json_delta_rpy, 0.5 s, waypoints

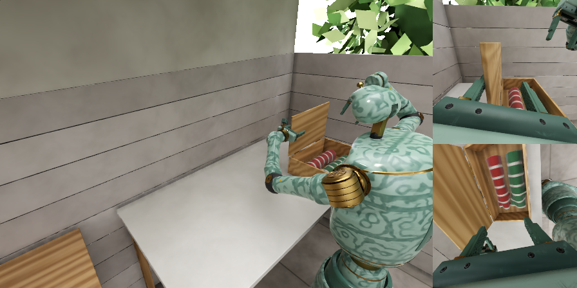R 320 -380 384, 33 16 -93, -94 4 -33, 80. L 527 -218 302, -3 -100 -1, -97 3 -22, 70. Base. Camera -127 902 827, 71 -55 -44, -64 -77 -5

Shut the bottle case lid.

{"right": {"position": {"x": 17.5, "y": -1.2, "z": -0.3}, "rotation": {"roll": 0.0, "pitch": 0.1, "yaw": 0.0}, "grip": 0.36}, "left": {"position": {"x": -56.7, "y": 1.1, "z": -21.2}, "rotation": {"roll": -0.7, "pitch": -18.0, "yaw": -0.1}, "grip": 0.17}}
